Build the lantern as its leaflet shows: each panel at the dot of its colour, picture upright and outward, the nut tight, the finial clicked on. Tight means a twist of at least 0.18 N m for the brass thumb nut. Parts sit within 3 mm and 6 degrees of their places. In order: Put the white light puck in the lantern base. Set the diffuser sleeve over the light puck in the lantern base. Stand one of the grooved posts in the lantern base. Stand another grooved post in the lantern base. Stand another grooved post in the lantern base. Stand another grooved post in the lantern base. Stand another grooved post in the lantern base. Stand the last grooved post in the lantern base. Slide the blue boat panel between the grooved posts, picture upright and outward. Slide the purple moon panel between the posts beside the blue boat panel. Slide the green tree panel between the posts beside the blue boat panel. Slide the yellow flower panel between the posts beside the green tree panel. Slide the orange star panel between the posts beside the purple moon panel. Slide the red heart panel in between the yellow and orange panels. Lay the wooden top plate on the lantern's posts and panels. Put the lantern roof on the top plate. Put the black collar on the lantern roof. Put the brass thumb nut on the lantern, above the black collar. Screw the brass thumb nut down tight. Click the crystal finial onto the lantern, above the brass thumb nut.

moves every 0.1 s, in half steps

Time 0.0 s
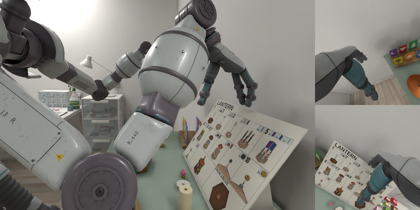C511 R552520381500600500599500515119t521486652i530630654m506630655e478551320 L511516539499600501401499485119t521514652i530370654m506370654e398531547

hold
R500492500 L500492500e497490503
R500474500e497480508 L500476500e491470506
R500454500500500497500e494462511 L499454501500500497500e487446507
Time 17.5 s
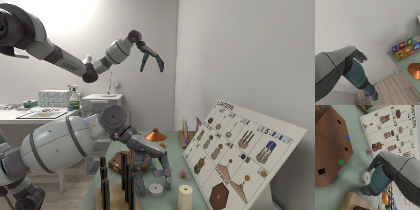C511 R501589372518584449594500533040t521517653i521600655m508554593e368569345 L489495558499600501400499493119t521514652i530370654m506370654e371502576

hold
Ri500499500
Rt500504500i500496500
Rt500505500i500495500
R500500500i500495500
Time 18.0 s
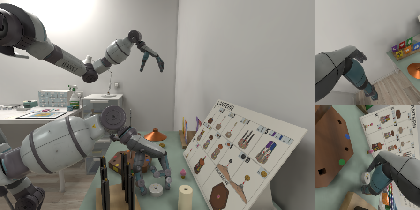C511 R501589372518584449594500533035t521520653i521596655m508554593e368569345 L489495559499600501400499493119t521514652i530370654m506370654e371502576

Rt501504500i501495500
Rt500504500i500495500
Ri500495500
Rt500503500i501495500
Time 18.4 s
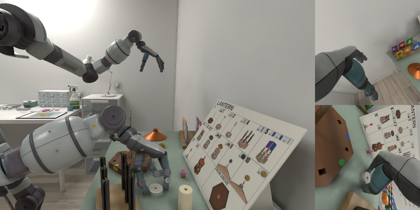C511 R501589372518584449594500533029t521524653i522592655m508554593e368569345 L489495558499600501400499493119t521514652i530370654m506370654e371502576

Rt501503500i501495500
Rt501504500i501495500
Rt500504500i500495500
Rt500499500i501495500
Rt500503499i501495499m500500499
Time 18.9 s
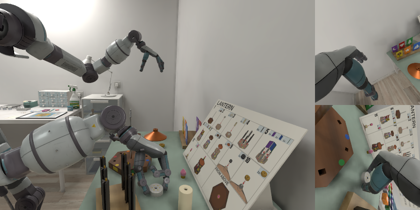C511 R501589373518584449594500533024t522527653i522589655m508554593e368569345 L489495559499600501400499493119t521514652i530370654m506370654e371502576

Rt501510498i502489497m500500496
Rt501517497i502485496
Ri502485497m500500496
Rt501516497m500500496
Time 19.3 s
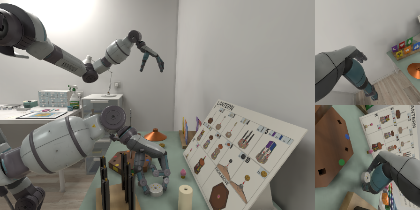C511 R501589372518584449594500533022t522528653i522586654m509554590e368570345 L489495558499600501400499493119t521514652i530370654m506370654e371502576

Rm500500496
Rm500500496
hold
R500484500m500500496
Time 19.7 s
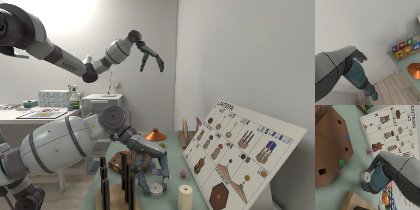C511 R501589373518584449594500533022t521528653i522586654m509554584e368570345 L489495559499600501400499493119t521514652i530370654m506370654e371502576

R500460500
R500430503500508500500t501512498i501488498m500500496
R496412510501514501500t501507499i501493499m500501497
R487404527501518501500e551486515
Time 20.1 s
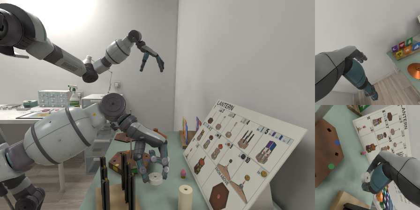C511 R500579373517584448595500530022t521528653i522587655m509554580e372569347 L489494558499600501400499493119t521514652i530370654m506370654e371502576

R478406541500520500500t501509498i501491498m500501499e558482510
R473412549499522501500t501511498i501489498e565476506
R470416555499522501500t501513497i502487497e565478520
R470414555499520501500t501515497i502486497e559480543
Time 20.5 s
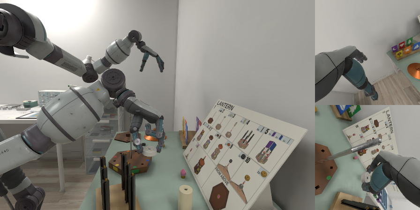C511 R495558382509584446599499515023t522528653i522587655m509556579e384564349 L489494558499600501400499493119t521514652i530370654m506370654e371502576

R467418558500520503500t501516497i502485496e552486564
R467416561500522500500
R466418562500522500500e547482585
R466428559499520501500i502485497e533486599
